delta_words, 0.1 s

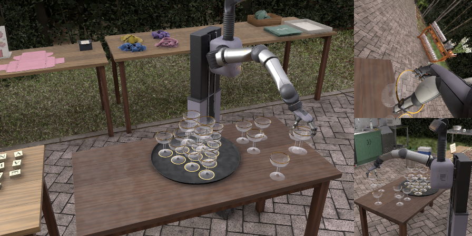R 568 837 1376, 0 100 0, 77 0 -64, 81, tips 13 -9 104, 19 86 105, 3 85 105, -11 85 102. Base. Camera 1055, -1 48 88, 100 3 0

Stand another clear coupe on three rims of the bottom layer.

R left 36 up 26 away 17 ccw 2 close 13t499534502i498483503m501486500r501495501 B500500500
